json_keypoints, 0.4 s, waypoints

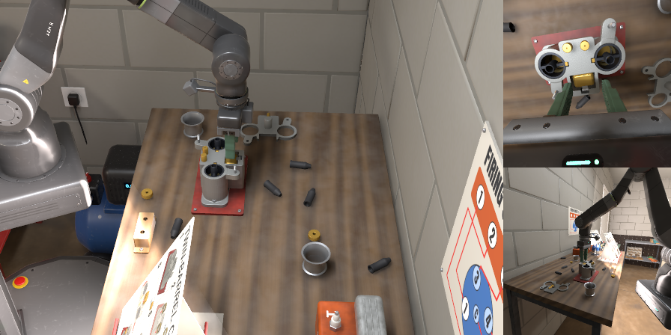R 485 -223 115, 0 3 -100, 47 88 3, 46. Base. Camera 116 -1260 1028, 28 69 -67, 93 -37 0
{"arm": {"points": [484.9, -226.5, 234.6, 469.3, -251.8, 113.8, 499.8, -193.9, 115.5]}, "base": [0.0, 0.0, 0.000]}

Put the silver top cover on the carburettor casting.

{"arm": {"points": [508.8, -219.5, 233.1, 489.9, -206.2, 111.5, 536.8, -170.2, 123.1]}, "base": [-0.3, -0.1, 0.000]}
